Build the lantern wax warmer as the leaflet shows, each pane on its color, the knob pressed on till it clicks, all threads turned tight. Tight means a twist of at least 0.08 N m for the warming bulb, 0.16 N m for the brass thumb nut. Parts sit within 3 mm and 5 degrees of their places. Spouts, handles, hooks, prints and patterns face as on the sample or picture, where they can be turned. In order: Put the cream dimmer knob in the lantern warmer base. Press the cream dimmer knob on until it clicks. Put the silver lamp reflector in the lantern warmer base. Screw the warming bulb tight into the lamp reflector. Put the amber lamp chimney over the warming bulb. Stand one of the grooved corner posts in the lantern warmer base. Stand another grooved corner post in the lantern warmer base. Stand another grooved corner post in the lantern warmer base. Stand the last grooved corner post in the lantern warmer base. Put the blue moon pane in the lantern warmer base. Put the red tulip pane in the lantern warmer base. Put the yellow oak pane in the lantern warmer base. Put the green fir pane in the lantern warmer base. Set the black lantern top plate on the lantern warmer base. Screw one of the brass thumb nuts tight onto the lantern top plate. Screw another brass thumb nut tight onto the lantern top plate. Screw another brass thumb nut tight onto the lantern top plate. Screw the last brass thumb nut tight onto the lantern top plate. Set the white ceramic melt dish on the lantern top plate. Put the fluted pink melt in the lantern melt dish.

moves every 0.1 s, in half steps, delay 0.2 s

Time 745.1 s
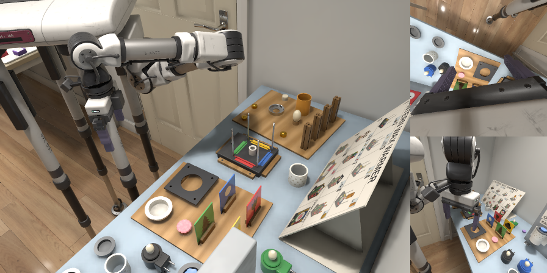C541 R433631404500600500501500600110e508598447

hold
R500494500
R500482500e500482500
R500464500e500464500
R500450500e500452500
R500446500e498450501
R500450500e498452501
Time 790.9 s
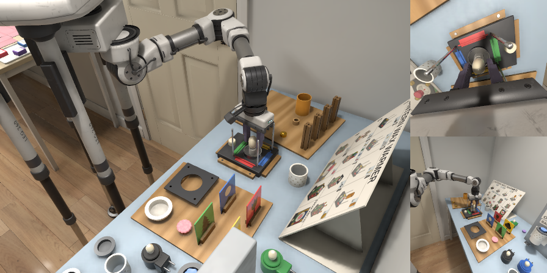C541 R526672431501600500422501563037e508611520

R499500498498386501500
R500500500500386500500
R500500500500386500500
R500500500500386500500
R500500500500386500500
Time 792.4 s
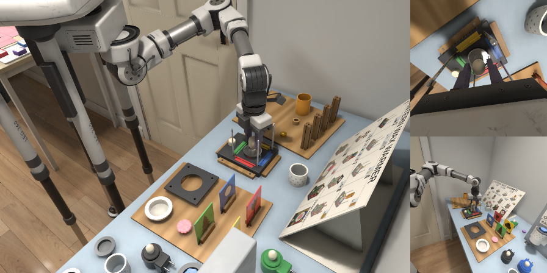C541 R526672431501600500552499415037e507601519

hold
hold
hold
R500500500500500500496
R500500500500500500496
R500500500500500500496
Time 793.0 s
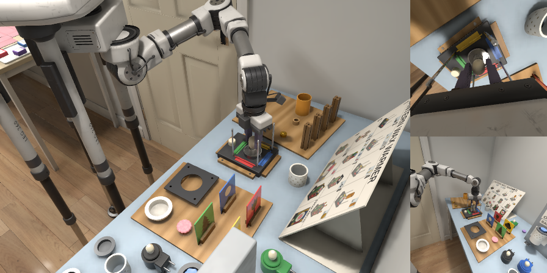C541 R526672431501600500554499416031e507601519

R500500500500500500496
R500500500500500500496
hold
R500500500500500500496
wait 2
R500500500500544500500
R500500500500590500500
R500500500500612500500
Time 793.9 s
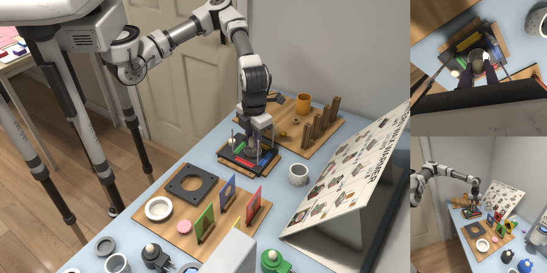C541 R526672431501600500554499416026e507601519

R500500500500614500500
R500500500502614499500
R498500501502614499500
R500500503500614500500
R500500503500614500500
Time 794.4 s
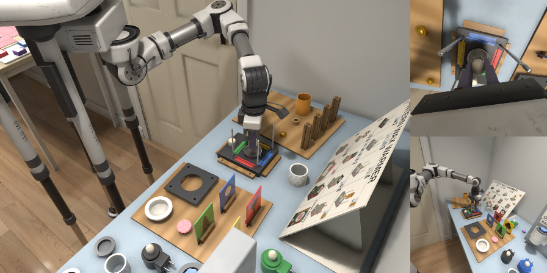C541 R526672431500600500478500403026e507604519

R501500502502614499500e502520503
R501500502502614499500
R501500502502614499500
R502500503500614500500
R502500503500614500500
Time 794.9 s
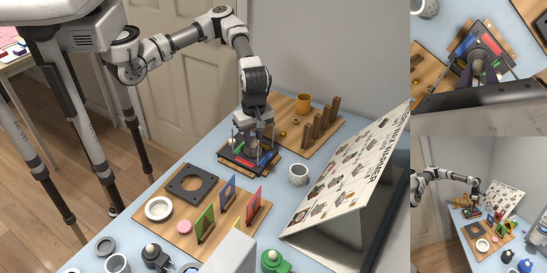C541 R526672431500600500403500476026e508609520

R502500503500614497500
R504500502500614497500
R504500502502614499500
R504500502502612499500
R504500502499612498500
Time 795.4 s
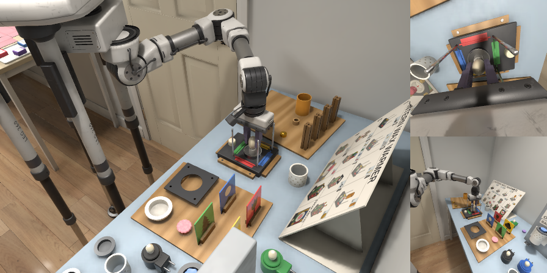C541 R526672431500600500421500562026e508612520

R504500502499614498500
R503500500500614497500
R504500499500614497500
R504500499500614497500
R504500499500614500500e502512499
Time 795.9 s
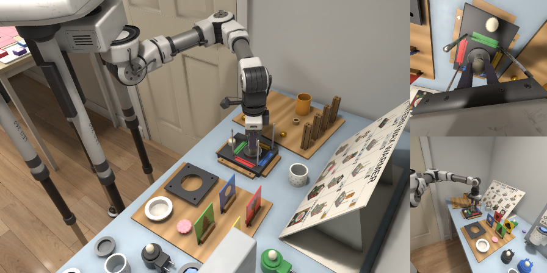C541 R526673431500600500520500598026e508614520

R503500500500606500511
R503500500500570497500
hold
R502500499
hold
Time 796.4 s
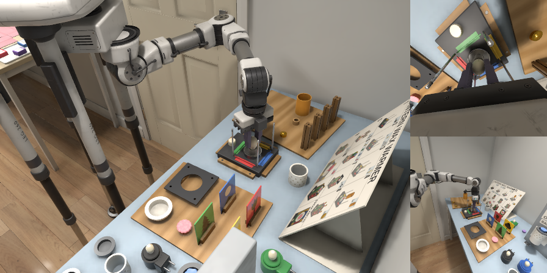C541 R526673431500600500587500549026e508616520

hold
R500500500500456500500
R500500500498410501500
R500500500498388501500
R500500500500386500500e500498503
R500500500500386500500
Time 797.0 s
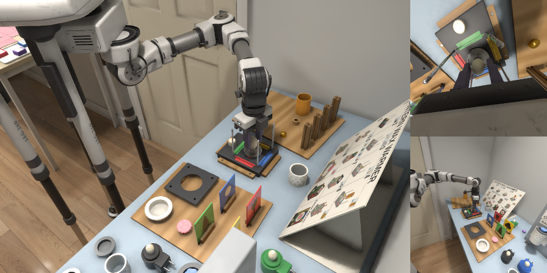C541 R526673431501600500573500569037e508615520

R500500500500386500500
R500500500498386501500
R500500500498386501500
R500500500498386501500
R500500500501386502500
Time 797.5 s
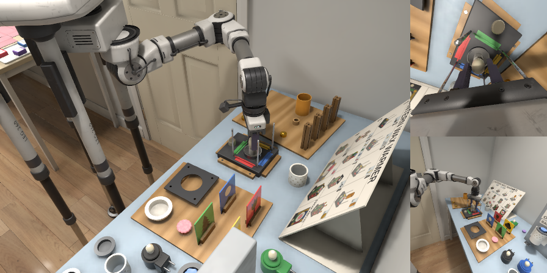C541 R526673431501600500481500598037e508613520

R500500500501386502500
R500500500500386500500e500494497
R500500500499386498500
R500500500500386500500
R500500500500386500500
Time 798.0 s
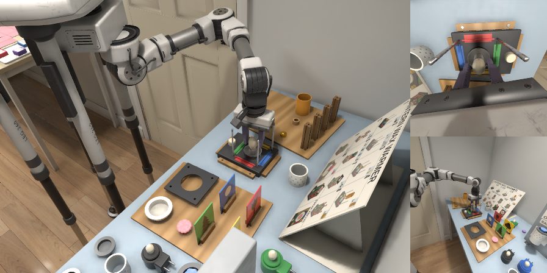C541 R526673431500600500411500546037e508611520

R500500500500386500500
R500500500498386501500
R500500500498386501500
R500500500500386500500e499492498
R500500500500388500500
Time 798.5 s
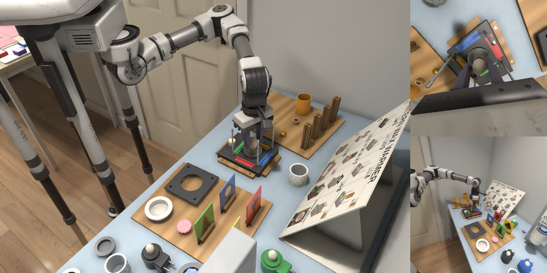C541 R526673431501600500414501450037e508607520

R500500500500388500500
R500498500500386500500
R499500498500386500500
R500500500500394500500
R500500500500430500500
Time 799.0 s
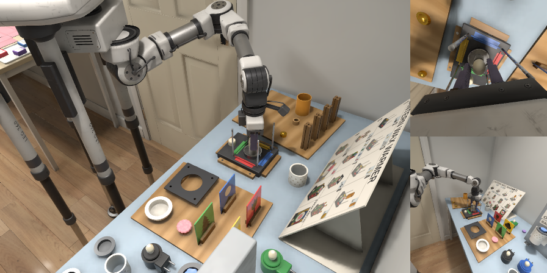C541 R526673431501600500506500400037e507604519

hold
hold
R500500500500500500496
hold
hold
hold
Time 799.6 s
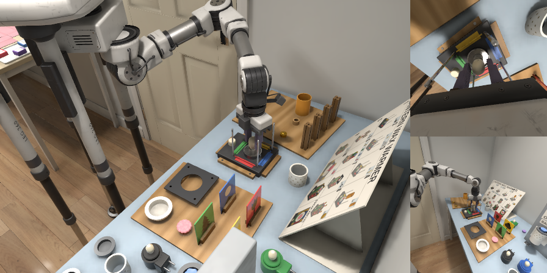C541 R526673431501600500554499416037e507601519

R500500500500500500496
hold
R500500500500500500496
hold
R500500500500500500496
